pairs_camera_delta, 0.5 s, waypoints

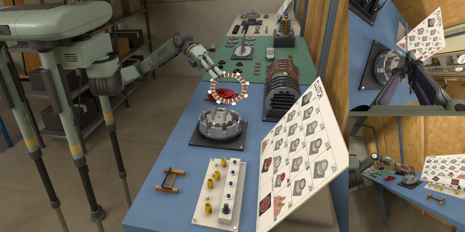R 168 -160 1102, 53 70 -48, -15 -48 -87, 2. Base. Camera 605, -8 -87 -49

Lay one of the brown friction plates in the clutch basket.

position x=-36 y=+75 z=-24 rotation rx=-23.3 ry=-3.1 rz=+7.8 grip=-2 | base forward=+0 left=+0 turn_left=+0.0
